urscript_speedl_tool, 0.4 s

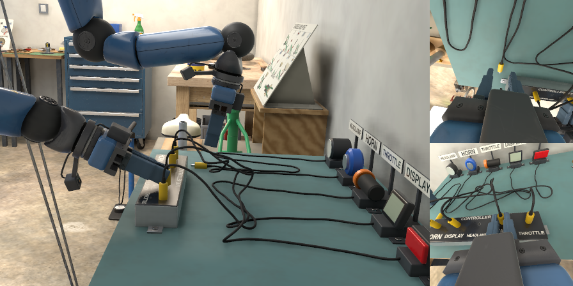R -84 276 842, 90 42 9, 10 0 -99, 13. L 4 268 1085, -20 98 0, -2 0 -100, 36. Base. Camera 1201, 1 25 97, 100 -4 0

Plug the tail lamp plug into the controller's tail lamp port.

speedl(in_tool([-0.031, 0.003, 0.012, 0.00, -0.07, -0.01]), a=5) # right
rq_move(255) # right
speedl(in_tool([0.000, 0.000, 0.000, 0.00, 0.00, 0.00]), a=5) # left
rq_move(157) # left
set_base([0.000, 0.000, 0.000])
